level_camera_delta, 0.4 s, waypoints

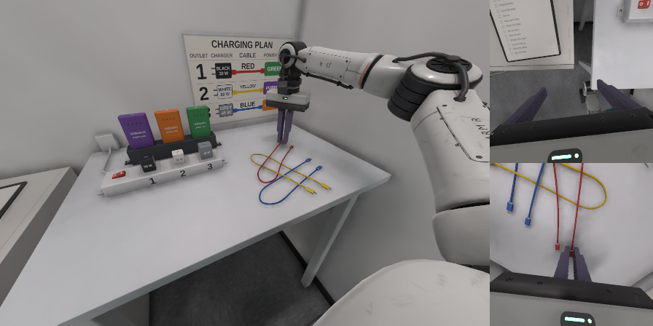R 139 263 546, 4 100 5, -84 0 55, 10. L -413 154 43, 0 100 0, 85 0 53, 128. Base. Head -32 34. Camera 289, 0 56 83, 100 0 0

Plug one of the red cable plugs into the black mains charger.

R481427464489536510490 L500500500 B500500500
